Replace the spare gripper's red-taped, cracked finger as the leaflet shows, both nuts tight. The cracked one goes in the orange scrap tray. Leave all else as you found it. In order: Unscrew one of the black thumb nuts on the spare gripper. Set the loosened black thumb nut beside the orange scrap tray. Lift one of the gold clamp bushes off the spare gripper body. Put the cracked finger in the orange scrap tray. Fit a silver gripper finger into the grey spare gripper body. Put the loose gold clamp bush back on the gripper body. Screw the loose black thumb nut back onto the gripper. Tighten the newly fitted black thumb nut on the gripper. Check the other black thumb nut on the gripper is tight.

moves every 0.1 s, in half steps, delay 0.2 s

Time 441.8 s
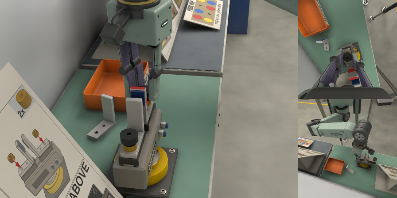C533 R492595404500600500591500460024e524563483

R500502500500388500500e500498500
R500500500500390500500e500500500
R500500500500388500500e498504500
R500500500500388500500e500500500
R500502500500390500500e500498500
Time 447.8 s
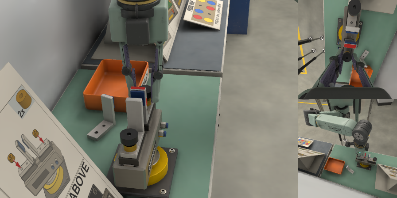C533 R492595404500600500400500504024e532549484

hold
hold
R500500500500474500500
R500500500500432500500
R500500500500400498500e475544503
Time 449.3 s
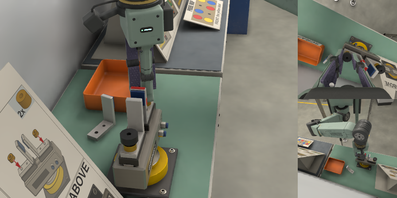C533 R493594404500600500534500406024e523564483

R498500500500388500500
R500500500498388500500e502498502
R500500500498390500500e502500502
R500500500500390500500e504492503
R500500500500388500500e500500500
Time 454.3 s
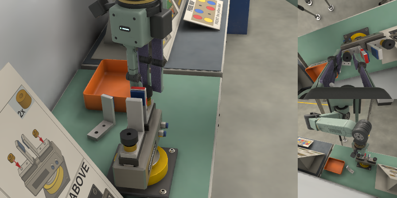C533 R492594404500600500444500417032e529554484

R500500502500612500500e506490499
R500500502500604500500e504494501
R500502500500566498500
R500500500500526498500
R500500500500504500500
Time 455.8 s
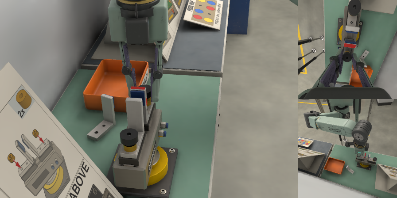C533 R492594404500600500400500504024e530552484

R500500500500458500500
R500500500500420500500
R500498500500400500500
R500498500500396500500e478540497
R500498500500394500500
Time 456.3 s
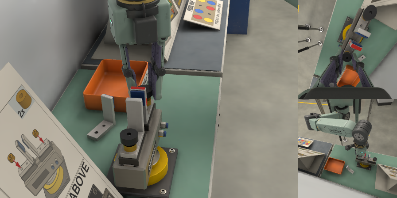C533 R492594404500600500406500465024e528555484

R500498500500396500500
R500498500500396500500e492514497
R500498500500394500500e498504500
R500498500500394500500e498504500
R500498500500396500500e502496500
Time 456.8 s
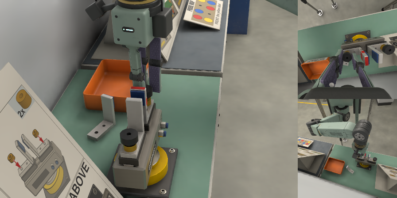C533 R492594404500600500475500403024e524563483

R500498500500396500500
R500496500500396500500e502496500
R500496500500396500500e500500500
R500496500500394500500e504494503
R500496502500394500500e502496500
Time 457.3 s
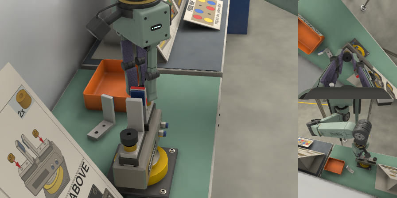C533 R493594404500600500564500424024e524563483

R500496502500394500500e500500500
R500496500500394500500e502496500
R500496500500394500500
R500496500500396500500e502494500
R498494500500396500500e502496500
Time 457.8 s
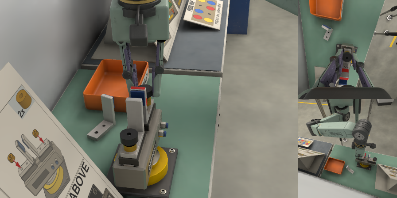C533 R493594404500600500600500509024e524563483

R498494500500396500500e502496500
R498494500500396500500e502496500
R500494500500394500500e500498498
R498494500500396500500e502494498
R500494500500396500500
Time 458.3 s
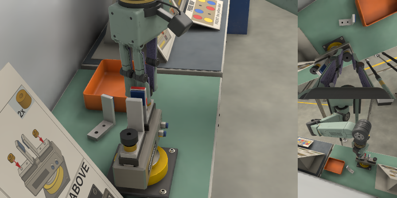C533 R492594404500600500550500587024e524563483

R500494500500402500500e504490501
R500500500500438498500e508482501
R500500500500476500500
hold
hold
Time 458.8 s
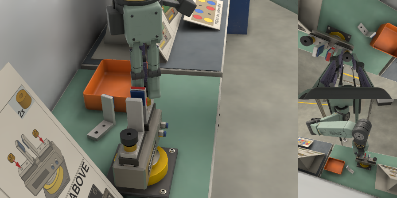C533 R492593404500600500477500597024e524561483

R500482502500502500500
R501466504500506500500
R505468519500516500500
R507488539500526500500
R509518562500542498500
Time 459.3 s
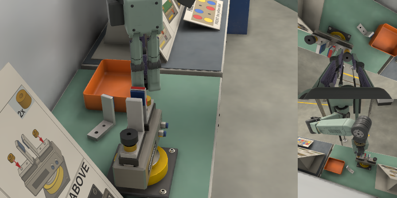C533 R493589405500600500479500598024e525560483

R513542577500558498500
R514564573500568500500
R513578562500572500500
R508580542500564498500
R505580525500558498500
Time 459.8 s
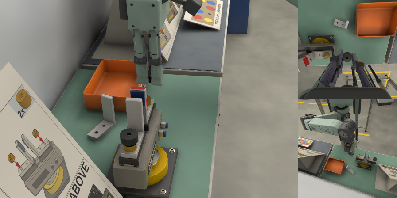C533 R496598421499600500527500596024e533561498

R502572512500546500500
R501562504500534500500e507508511
R500550502500522500500
R500540500500514500500
R500530500
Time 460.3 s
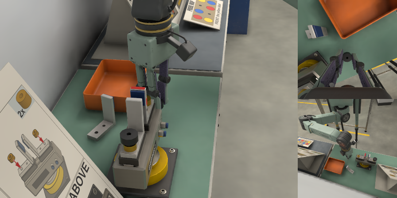C533 R497618426500600500565500576024e538565506

R500520500
R500510500
hold
hold
R500502500500500500511
hold
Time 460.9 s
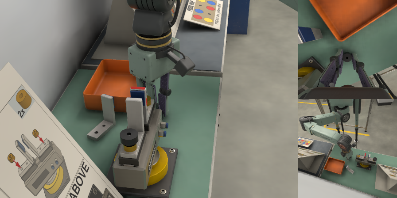C533 R497623426500600500568500573024e537567507

hold
hold
hold
hold
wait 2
R500486500500502500500
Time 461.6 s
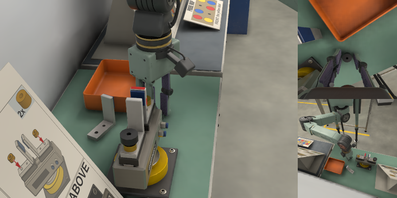C533 R497624426500600500568500573035e537567507

R500464500500504500500
R500438500500516500500
R500418500500536500500
R497402492500556500500e507454481
R497398481500568500500e496458469
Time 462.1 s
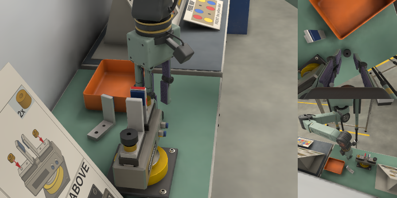C533 R497614426500600500574500567035e538564506

R493410461500572500500e482468455
R490430440500570500500e472472440
R488454428500562498500e463480430
R486474425500552498500e459494430
R487496436500542500500e468500443
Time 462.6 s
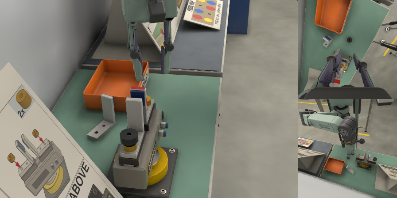C533 R495591417500600500599500513035e536553496

R490518454500528500500
R494530473500516502500
R498536488500508502500
R500532498
R502524502
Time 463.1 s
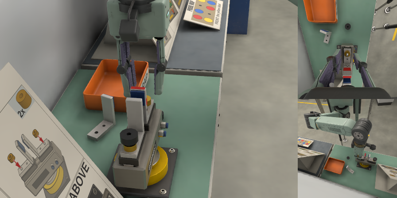C533 R492594404500600500599500484035e529553484

R500516500
hold
hold
hold
R500500502500500500465
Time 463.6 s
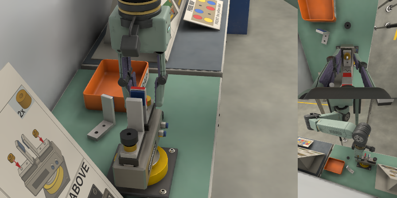C533 R492598404500600500599500483035e529555485

hold
R500500500
hold
hold
hold
hold
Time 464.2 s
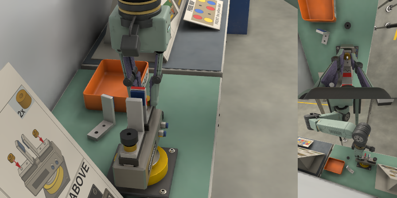C533 R492598404500600500599500483018e529555485

hold
R500492500
R500478500
R502466500
R504460501
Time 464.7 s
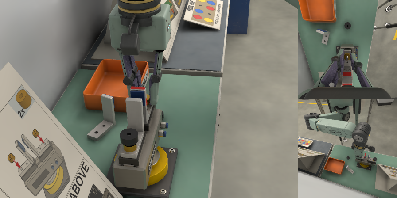C533 R492597404500600500599500483017e529554485

R515468508
R538482519e505510523
R560504531e506528543
R575524539
R573548539
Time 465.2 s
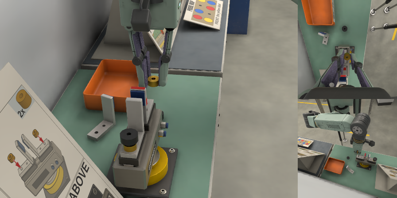C533 R498590406499600500599501483017e531552486

R558570530
R538584517
R519584509
R508576503
R500564500
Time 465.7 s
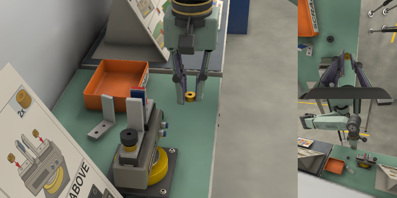C533 R513606414500600500599500483017e535560500

R500556500
R500544500
R500534500
R500524500
R500514500
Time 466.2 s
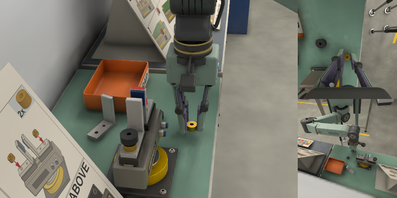C533 R513621414500600500599500483017e533567502

R500506500
hold
hold
R500500500500500500519
hold
hold
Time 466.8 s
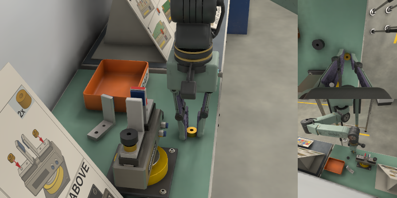C533 R513624414500600500599500483017e533569502

hold
hold
hold
R500486502
R500460502
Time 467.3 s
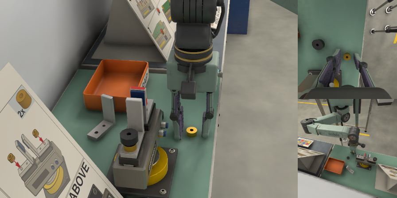C533 R513624414500600500599500483036e533569502

R500430500
R498406498
R491392493
R476390484
R457404474
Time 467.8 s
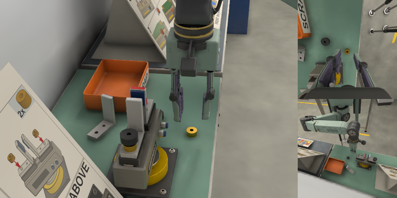C533 R513611414499600500599501483036e534563501

R437428461
R428454453
R428480453
R441508463
R463538479
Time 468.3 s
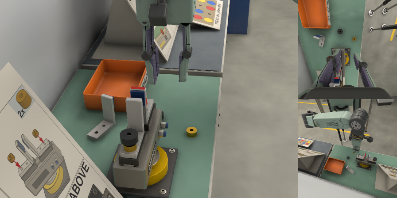C533 R501588407500600500599500483036e531553488

R483552490
R494552497
R498540500
R500530500500500500500
R500516498
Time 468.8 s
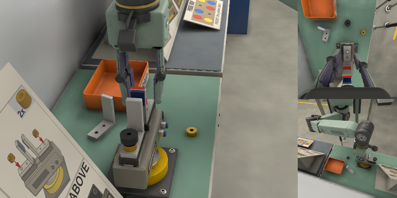C533 R492596401500600500599500483036e526557482

R500506500
hold
hold
hold
R500500500500500500464
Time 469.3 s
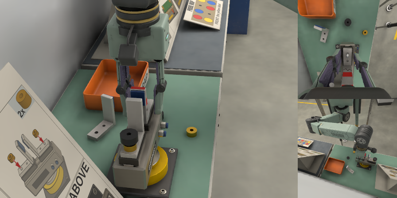C533 R492600401500600500599500483036e525559483

hold
hold
hold
hold
hold
hold
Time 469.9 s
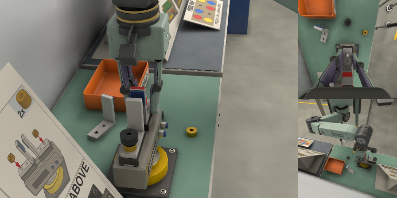C533 R492600401500600500599500483023e525559483

hold
R500494500
R500480500
R500468500
R500464498
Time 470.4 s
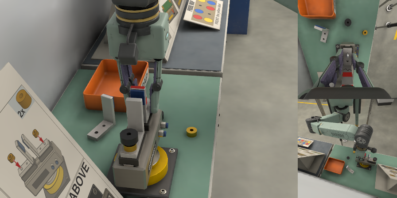C533 R492600401500600500599500483023e526559483

R500462502
R497456508
R492462525500502500500
R485482548500504500500
R478510570500508500500
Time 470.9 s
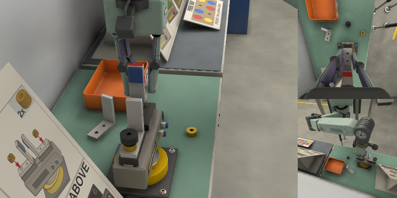C533 R491589402500600500599500484023e527555481

R472530583500510500500
R471542589500510500500
R471544589500510500500
R471546591500510500500
R471546589500510500500
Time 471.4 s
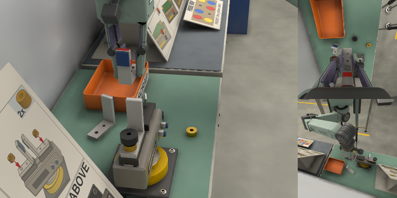C533 R485595422500600500597500476023e532558494

R471546591502510500500
R471544589502510500500
R475540579500508500500
R479532564
R486520540502502500500
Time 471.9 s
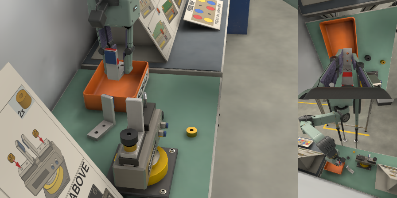C533 R478607446500600500594500467023e538566508

R495508518502502500500
hold
hold
hold
R498516498
R498532500
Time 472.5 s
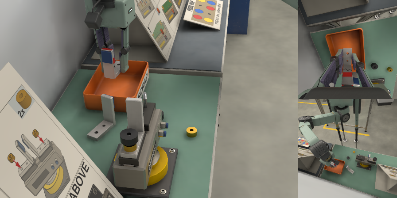C533 R475610453500600500594500465023e541569512

R500540500
R502538500
R500534500
R500528500
R500522500
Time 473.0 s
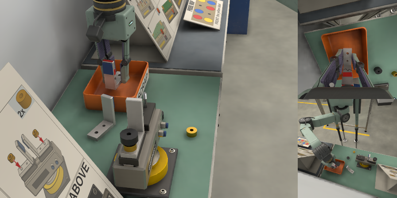C533 R475618453500600500594500465023e541573513

R500514500
hold
hold
hold
R500500500500500500516
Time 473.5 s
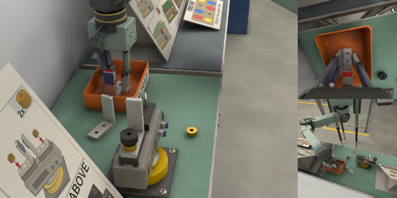C533 R475623453500600500594500465023e541575514

hold
hold
hold
hold
hold
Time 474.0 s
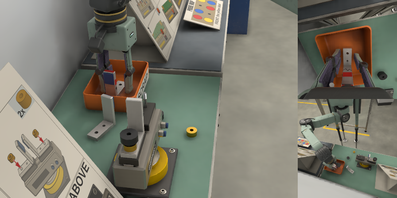C533 R475623453500600500594500465039e541575514

R500486500
R500464500
R500436498
R501416496500502500500
R497412479500506500500
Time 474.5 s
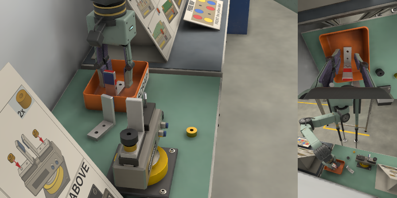C533 R475618453500600500594500465039e541573513

R492432456500508500500
R488460430500510500500
R485488409500514500500
R482506396500516500500
R481516394500516500500
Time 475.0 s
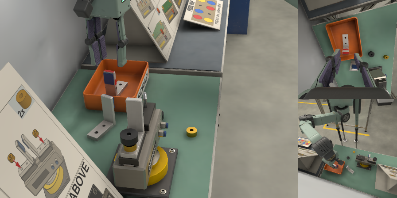C533 R473601442500600500591500459039e537564505

R483516405500512500500
R487512423500508502500
R493508452500506502500
R497502479
hold
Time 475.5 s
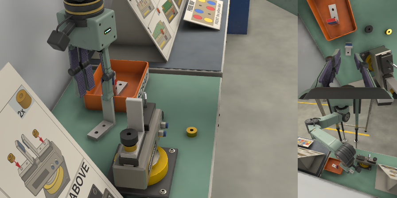C533 R469604418500600500586500449039e526562487

hold
hold
R500526500
R500550500
R500564500
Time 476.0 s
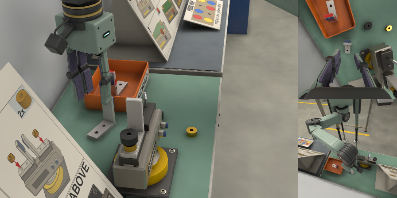C533 R469605417500600500586500449039e525562485

R500564500
R500556500e494534511
R500544502
R500532500
R500520500
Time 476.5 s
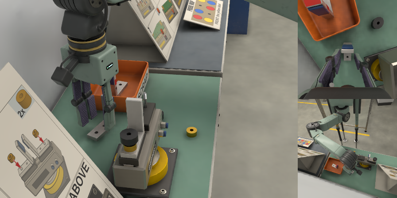C533 R469620417500600500586500449039e524569488

hold
R500504500
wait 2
R500500500500500500490
R500500500500500500490
R500500500500500500490
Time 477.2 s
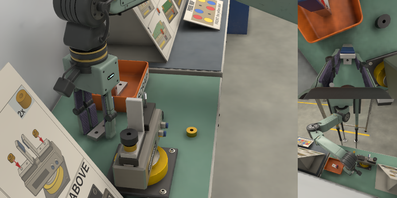C533 R469624417500600500586500449039e523572489

R500500500500500500465
hold
hold
hold
hold
